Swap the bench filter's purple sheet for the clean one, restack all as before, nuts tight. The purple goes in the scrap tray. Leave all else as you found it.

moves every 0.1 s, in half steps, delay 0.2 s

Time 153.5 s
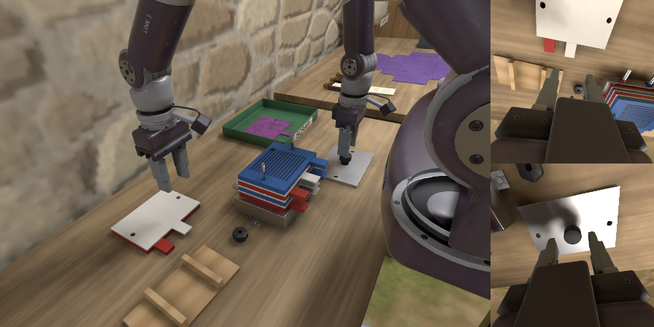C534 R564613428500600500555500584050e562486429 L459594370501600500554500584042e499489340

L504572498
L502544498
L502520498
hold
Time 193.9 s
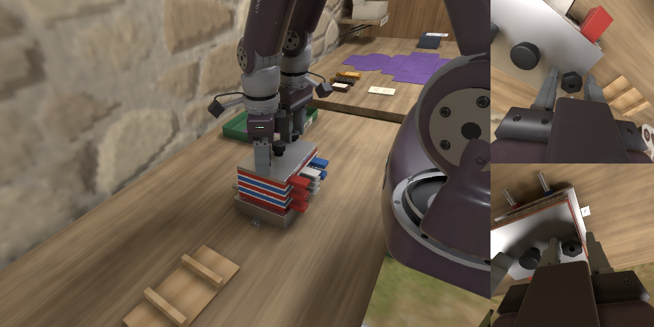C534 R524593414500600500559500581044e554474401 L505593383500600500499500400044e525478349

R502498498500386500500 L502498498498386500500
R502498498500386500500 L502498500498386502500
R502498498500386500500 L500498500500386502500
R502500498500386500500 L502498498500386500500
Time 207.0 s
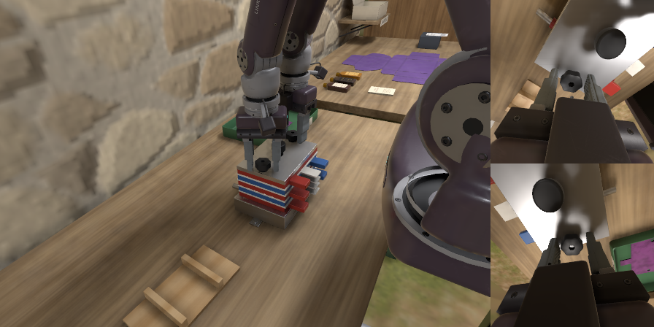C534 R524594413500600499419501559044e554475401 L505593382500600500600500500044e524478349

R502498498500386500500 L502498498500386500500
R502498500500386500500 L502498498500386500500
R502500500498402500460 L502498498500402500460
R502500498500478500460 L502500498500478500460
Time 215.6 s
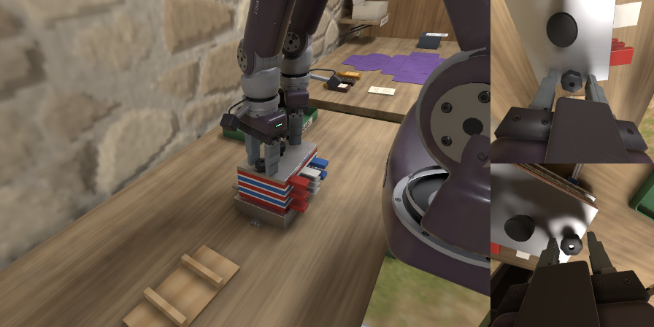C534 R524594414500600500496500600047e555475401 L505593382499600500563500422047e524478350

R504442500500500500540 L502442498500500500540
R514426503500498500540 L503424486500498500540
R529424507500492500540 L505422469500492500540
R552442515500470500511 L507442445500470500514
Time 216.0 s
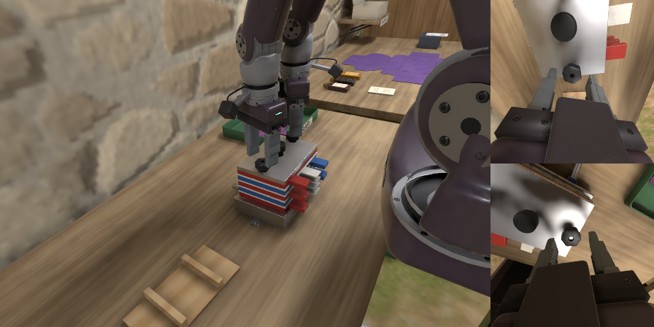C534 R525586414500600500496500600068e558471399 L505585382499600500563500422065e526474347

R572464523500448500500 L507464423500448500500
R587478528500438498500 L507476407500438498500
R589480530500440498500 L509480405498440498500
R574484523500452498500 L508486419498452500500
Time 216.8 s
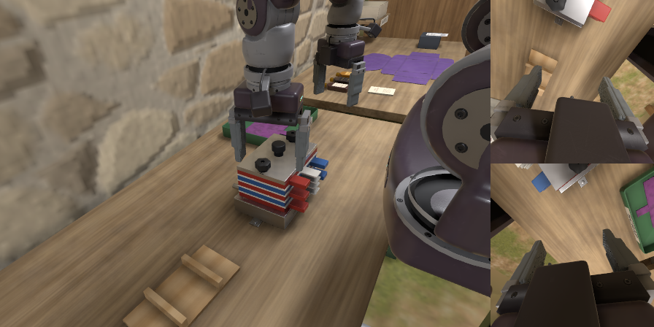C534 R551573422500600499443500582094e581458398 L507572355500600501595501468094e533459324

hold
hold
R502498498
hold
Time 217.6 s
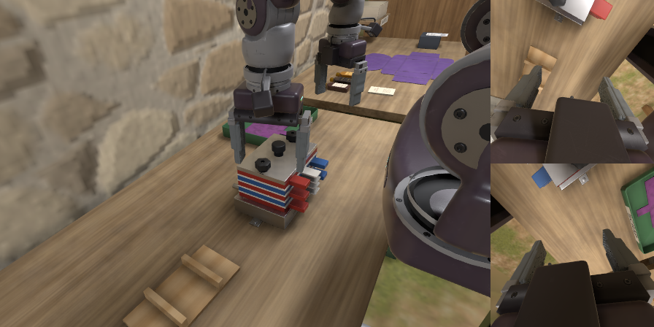C534 R551573422500600500442501582094e581458398 L507572354500600500595500468094e533459323

hold
hold
hold
hold
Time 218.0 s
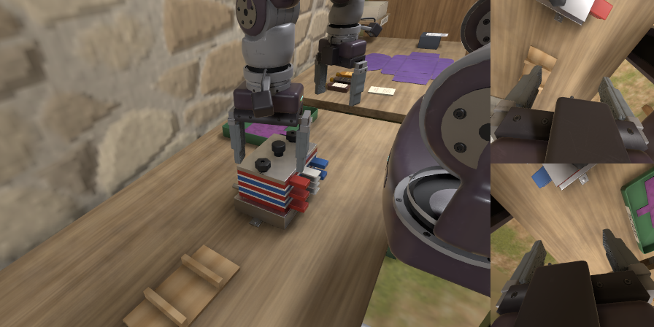C534 R551573422500600499442501582094e581458398 L507572354500600500595500468094e533459323

done
